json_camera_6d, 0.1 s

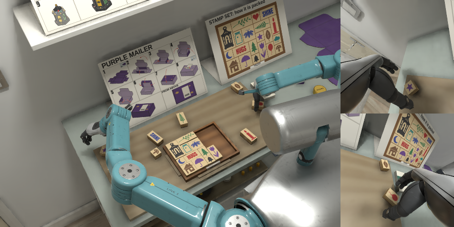R 352 -53 1476, 5 66 75, 18 -75 64, 72, tips 15 3 125, 21 90 125, 4 90 125. L -259 109 1358, 5 65 76, 97 16 -20, 87, tips 15 4 124, 21 -98 125, 4 -98 125. Base. Camera 1182, -5 -65 -76
{"right": {"position": [0.352, -0.053, 1.476], "rotation": [-0.982, -0.107, 0.155, 0.182, -0.746, 0.640], "gripper": 0.072, "thumb": [0.015, 0.003, 0.125], "index": [0.021, 0.090, 0.125], "middle": [0.004, 0.090, 0.125]}, "left": {"position": [-0.259, 0.109, 1.358], "rotation": [0.251, -0.740, 0.624, 0.967, 0.160, -0.199], "gripper": 0.087, "thumb": [0.015, 0.004, 0.124], "index": [0.021, -0.098, 0.125], "middle": [0.004, -0.098, 0.125]}, "base": [0.000, 0.000, 0.000]}

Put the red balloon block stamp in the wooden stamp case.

{"right": {"position": [0.365, -0.059, 1.491], "rotation": [-0.973, -0.138, 0.184, 0.225, -0.747, 0.626], "gripper": 0.072, "thumb": [0.015, 0.002, 0.125], "index": [0.021, 0.090, 0.125], "middle": [0.004, 0.091, 0.125]}, "left": {"position": [-0.258, 0.110, 1.358], "rotation": [0.251, -0.739, 0.625, 0.967, 0.160, -0.200], "gripper": 0.087, "thumb": [0.015, 0.004, 0.125], "index": [0.021, -0.098, 0.125], "middle": [0.004, -0.098, 0.125]}, "base": [0.000, 0.000, 0.000]}
